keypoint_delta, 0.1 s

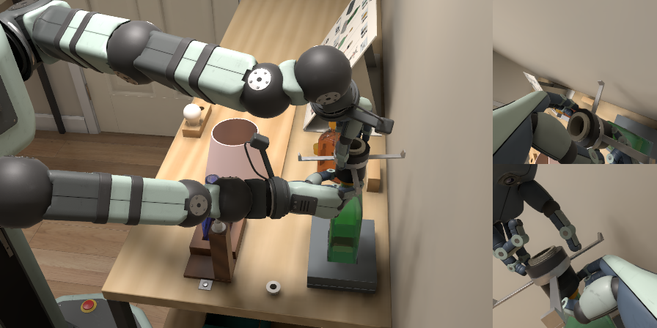R 135 558 623, 66 20 73, 74 1 -67, 14, tips 13 21 104, 13 58 105, 5 38 53, -8 36 47. L 138 495 624, 1 100 -1, -51 0 -86, 68, tips 13 1 104, 20 -79 106, 6 -80 106, -8 -34 55. Base. Camera 1545, -3 64 77, 100 5 0

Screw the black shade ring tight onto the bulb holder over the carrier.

R500501500511500490490500508t504539479i506462479m500500500r500499501 L501500501504500509495500492t500493500i500505499m500505499r500500500 B500500500
